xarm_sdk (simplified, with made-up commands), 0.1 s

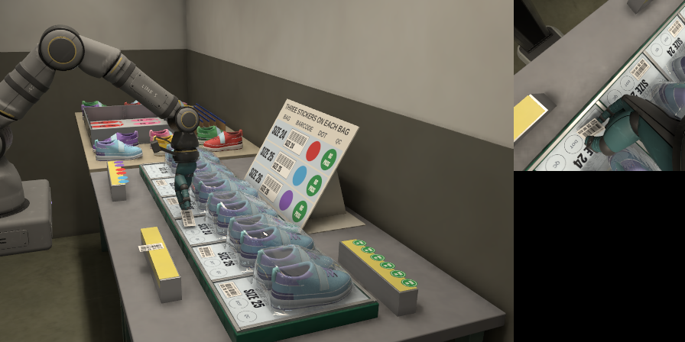R 482 -78 40, -4 -73 -68, 4 68 -73, 11, tips 12 23 104, 12 57 106, 6 36 62. Base. Camera 220 -1218 505, 35 89 -30, 93 -36 1
arm.set_servo_cartesian([482.3, -77.9, 40.5, -132.7, 0.1, 176.9])
arm.set_gripper_position(117)
arm.move_thumb(12.4, 22.8, 104.1)
arm.move_index(12.5, 56.7, 105.6)
arm.move_middle(5.5, 36.2, 62.3)
base.move(0.0, 0.0, 0.0)

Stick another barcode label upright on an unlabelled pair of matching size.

arm.set_servo_cartesian([482.5, -78.1, 29.2, -144.7, 0.2, 177.0])
arm.set_gripper_position(118)
arm.move_thumb(12.4, 21.9, 104.1)
arm.move_index(12.4, 56.4, 105.5)
arm.move_middle(5.5, 36.2, 61.6)
base.move(0.0, -0.1, 0.0)
